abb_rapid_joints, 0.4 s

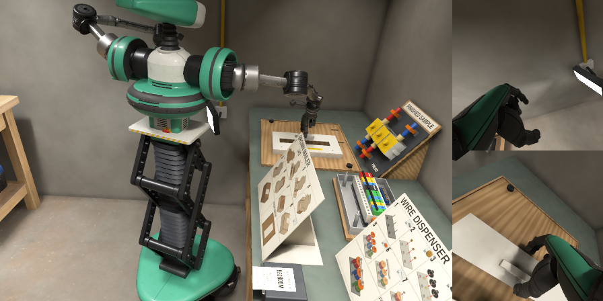R joints 78 58 -109 56 114 -39 -29, 530 -470 55, -20 -8 -98, 93 29 -22, 72, tips 15 4 125, 24 90 126, 6 90 125, -10 41 66, -21 39 60. L joints -15 118 23 133 75 -75 95, 403 290 337, 1 -1 -100, -83 -56 0, 38, tips 15 -10 124, 16 -83 126, 7 -44 74, -10 -41 66, -21 -39 59. Torso joints 391. Base. Camera -1094 -691 826, 81 33 -49, 39 -92 3
T_ROB_R: MoveAbsJ [78.4,57.7,-109.4,56.0,114.4,-39.1,-29.4], vmax, fine, tool0;
T_ROB_R: g_MoveTo 71.5;
T_ROB_R: Set_thumb [14.8,3.7,124.8];
T_ROB_R: Set_index [23.7,90.2,125.5];
T_ROB_R: Set_middle [6.3,90.3,125.4];
T_ROB_R: Set_ring [-9.9,40.5,66.4];
T_ROB_R: Set_little [-21.4,39.1,59.6];
T_ROB_L: MoveAbsJ [-14.8,118.1,23.3,133.5,75.4,-74.6,94.8], vmax, fine, tool0;
T_ROB_L: g_MoveTo 37.9;
T_ROB_L: Set_thumb [15.1,-10.5,124.2];
T_ROB_L: Set_index [15.5,-82.9,125.5];
T_ROB_L: Set_middle [6.6,-43.7,74.3];
T_ROB_L: Set_ring [-9.7,-40.5,65.7];
T_ROB_L: Set_little [-21.3,-38.5,59.2];
Set_torso [391.3];
Set_base [0.0,0.0,0.0];

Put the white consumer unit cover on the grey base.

T_ROB_R: MoveAbsJ [76.7,56.5,-108.9,54.4,114.5,-38.2,-30.0], vmax, fine, tool0;
T_ROB_R: g_MoveTo 71.9;
T_ROB_R: Set_thumb [14.9,3.5,124.8];
T_ROB_R: Set_index [23.8,90.0,125.4];
T_ROB_R: Set_middle [6.6,90.6,125.4];
T_ROB_R: Set_ring [-9.9,40.6,66.5];
T_ROB_R: Set_little [-21.0,38.8,59.7];
T_ROB_L: MoveAbsJ [-14.8,118.2,23.3,133.4,75.5,-74.6,94.7], vmax, fine, tool0;
T_ROB_L: Set_thumb [14.4,-10.1,124.2];
T_ROB_L: Set_index [15.6,-83.6,125.5];
T_ROB_L: Set_middle [6.6,-43.7,74.4];
T_ROB_L: Set_ring [-9.7,-40.5,65.2];
T_ROB_L: Set_little [-20.8,-38.6,58.9];
Set_base [0.1,0.0,0.0];
